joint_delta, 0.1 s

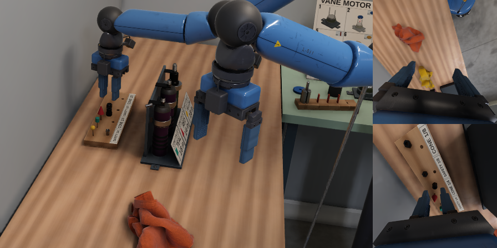R joints 65 41 46 0 -86 -83, 328 -739 90, 0 0 -100, -32 95 0, 29. L joints -32 60 52 0 -112 32, 626 -122 336, 0 0 -100, 0 100 0, 94. Torso joints 760. Base. Camera 1371 385 881, -68 -54 -50, -66 75 8

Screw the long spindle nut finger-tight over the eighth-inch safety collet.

R500496519500485500500 L500504505500492500500 T489 B500500500
